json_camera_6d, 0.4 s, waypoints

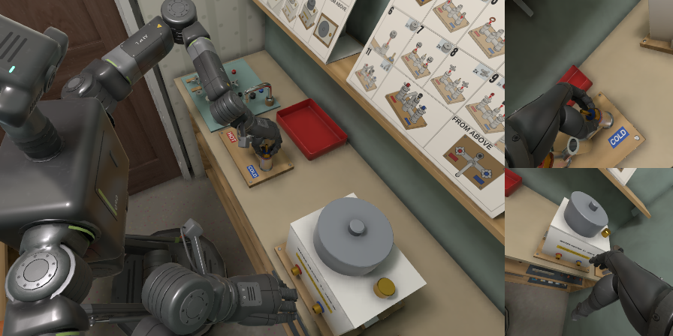R 8 247 556, 1 57 82, 99 -15 8, 96, tips 15 -12 123, 21 106 124, 4 106 125, -13 107 122, -28 104 102. L 44 -53 929, 2 57 82, -97 21 -13, 21, tips 16 -28 124, 23 -63 125, 6 -63 126, -10 -41 57, -21 -40 52. Base. Camera 834, -2 -57 -82
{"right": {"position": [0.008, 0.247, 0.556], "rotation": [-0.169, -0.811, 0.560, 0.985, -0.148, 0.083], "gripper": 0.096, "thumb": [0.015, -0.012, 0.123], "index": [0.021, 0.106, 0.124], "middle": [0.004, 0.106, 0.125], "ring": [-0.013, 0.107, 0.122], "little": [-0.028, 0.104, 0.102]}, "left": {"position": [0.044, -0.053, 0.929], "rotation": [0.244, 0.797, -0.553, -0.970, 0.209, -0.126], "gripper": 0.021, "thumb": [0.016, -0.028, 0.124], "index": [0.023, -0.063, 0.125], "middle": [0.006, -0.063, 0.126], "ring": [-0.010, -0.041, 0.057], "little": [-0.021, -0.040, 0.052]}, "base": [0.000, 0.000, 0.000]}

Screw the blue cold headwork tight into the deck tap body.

{"right": {"position": [0.008, 0.247, 0.556], "rotation": [-0.169, -0.811, 0.560, 0.986, -0.147, 0.084], "gripper": 0.096, "thumb": [0.015, -0.012, 0.123], "index": [0.021, 0.106, 0.124], "middle": [0.004, 0.106, 0.125], "ring": [-0.013, 0.107, 0.122], "little": [-0.028, 0.104, 0.102]}, "left": {"position": [0.044, -0.053, 0.930], "rotation": [-0.440, 0.742, -0.505, -0.898, -0.352, 0.265], "gripper": 0.006, "thumb": [0.015, -0.052, 0.116], "index": [0.022, -0.052, 0.122], "middle": [0.005, -0.051, 0.120], "ring": [-0.011, -0.042, 0.056], "little": [-0.021, -0.041, 0.052]}, "base": [0.000, 0.000, 0.000]}
